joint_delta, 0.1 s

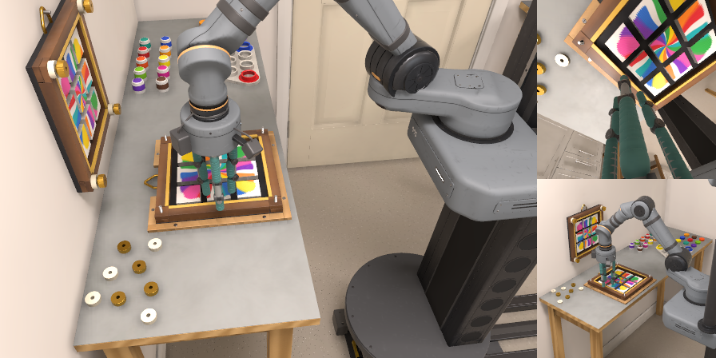R joints 18 -32 32 103 -16 53 2, 565 39 70, 0 -2 -100, 0 -100 2, 41. Torso joints 701. Camera 544 667 700, -9 -72 -69, -99 12 0

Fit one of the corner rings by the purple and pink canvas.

R450554578333475605458497
